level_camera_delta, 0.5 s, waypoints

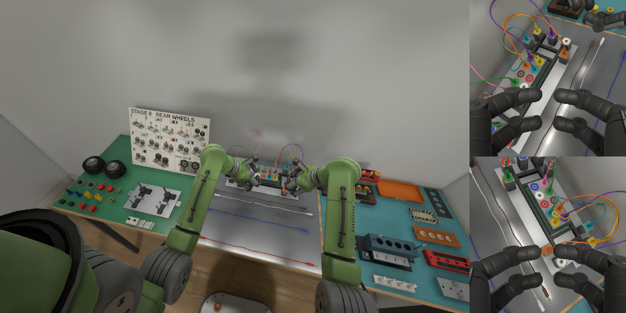R 231 615 416, -24 85 47, 65 -22 73, 12, tips 18 -14 130, 18 14 131, -18 14 130, -18 -14 131. L 78 610 434, 56 78 29, 26 16 -95, 12, tips 18 14 131, 18 -14 131, -18 -14 131, -18 14 131. Base. Camera 1631, 0 75 67, 100 0 0

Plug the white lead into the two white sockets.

R504508474470460459499t500500500i500500500m500500500r500499500 L422538495497528549501t500500500i500500500m500500500r500500500 B500500500
